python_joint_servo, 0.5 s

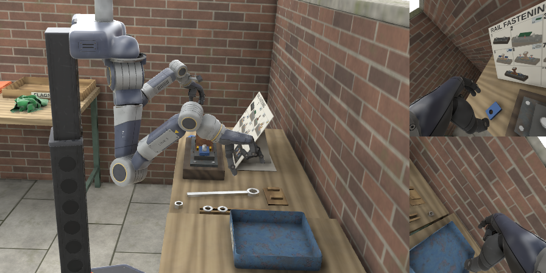R joints 83 17 -36 119 38 -78 -36, 423 -436 291, 34 -23 -91, 94 4 34, 53, tips 15 0 124, 15 93 126, 6 43 74, -10 41 66, -21 39 60. L joints 57 25 -35 101 1 -82 21, 485 444 220, 8 5 -100, -76 -64 -9, 60, tips 15 -9 124, 24 -84 125, 6 -84 125, -10 -41 66, -21 -39 59. Torso joints 681. Base. Camera -33 -1515 820, 26 90 -36, 96 -26 5
right.servo_j([1.445, 0.292, -0.634, 2.083, 0.655, -1.364, -0.634])
right.gripper.move(0.053)
right.move_thumb(0.015, 0.000, 0.124)
right.move_index(0.015, 0.093, 0.126)
right.move_middle(0.006, 0.043, 0.074)
right.move_ring(-0.010, 0.041, 0.066)
right.move_little(-0.021, 0.039, 0.060)
left.servo_j([0.997, 0.443, -0.618, 1.769, 0.017, -1.428, 0.372])
left.gripper.move(0.060)
left.move_thumb(0.015, -0.009, 0.124)
left.move_index(0.024, -0.084, 0.125)
left.move_middle(0.006, -0.084, 0.125)
left.move_ring(-0.010, -0.041, 0.066)
left.move_little(-0.021, -0.039, 0.059)
torso.move(0.681)
base.move(0.000, 0.000, 0.000)

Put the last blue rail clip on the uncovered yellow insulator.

left.servo_j([1.041, 0.421, -0.612, 1.478, -0.025, -1.124, 0.416])
left.move_thumb(0.015, -0.010, 0.124)
